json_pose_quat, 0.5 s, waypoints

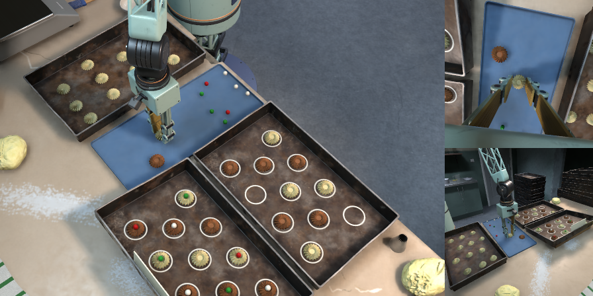R 115 -705 899, 0 0 -100, -86 50 0, 39. Base. Camera 534 -1454 2111, -16 52 -84, 95 31 1
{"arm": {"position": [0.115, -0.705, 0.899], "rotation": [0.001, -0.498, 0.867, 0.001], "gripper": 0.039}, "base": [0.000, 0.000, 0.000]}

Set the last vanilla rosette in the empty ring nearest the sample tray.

{"arm": {"position": [0.119, -0.705, 0.915], "rotation": [0.001, -0.498, 0.867, 0.000], "gripper": 0.035}}
